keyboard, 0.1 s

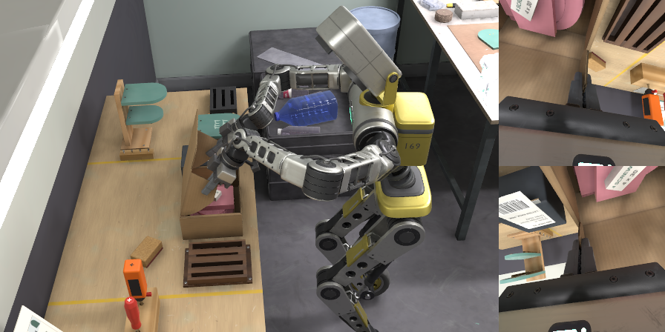R -169 1114 1424, -79 61 -3, 4 0 -100, 2. L -167 1084 1211, -59 80 -3, 5 0 -100, 2. Base. Camera 1277, -3 64 77, 100 4 0

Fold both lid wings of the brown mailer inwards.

R> d3 f7 j4 x2 L> d5 f6 j4 x2
